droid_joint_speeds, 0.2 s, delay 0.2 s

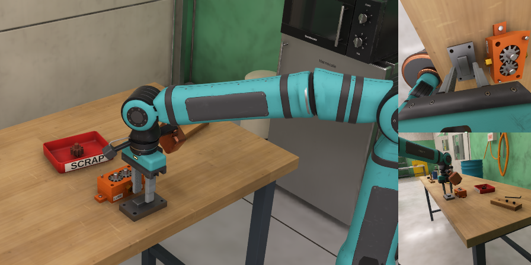R joints -10 -7 113 0 75 123, 564 88 47, -1 0 -100, 92 -39 -1, 38. Camera 3 1091 850, 34 -81 -48, -90 -42 6

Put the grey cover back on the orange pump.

[0.00, 0.00, 0.01, 0.00, -0.01, 0.00, 0.65]
